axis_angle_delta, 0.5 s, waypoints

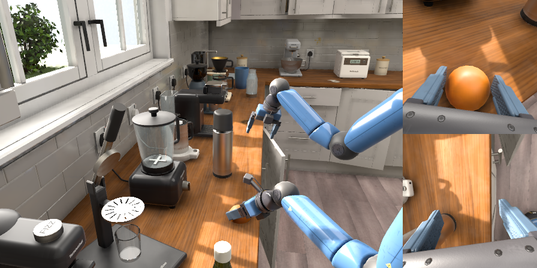R 636 -418 167, 34 -13 -93, -86 -45 -26, 94. L 563 -50 25, 73 -22 -64, -28 -96 0, 75. Camera 213 767 671, 48 -79 -38, -86 -51 -2

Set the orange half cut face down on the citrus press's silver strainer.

right position: 0.0 0.0 0.0
left position: 0.1 0.1 2.8; gripper: 7.0
